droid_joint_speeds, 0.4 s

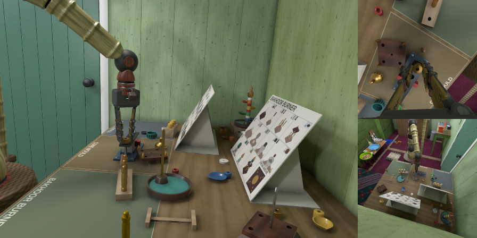R joints -26 -2 23 107 0 52 -94, 447 208 90, 0 0 -100, -86 -51 0, 27. Torso joints 39. Base. Camera 658 -678 374, -2 97 -22, 100 3 6

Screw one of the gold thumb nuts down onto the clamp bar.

[-0.02, -0.02, 0.01, 0.01, -0.03, -0.02, 2.07, 0.88, 0.000, 0.000, 0.000, 0.000]
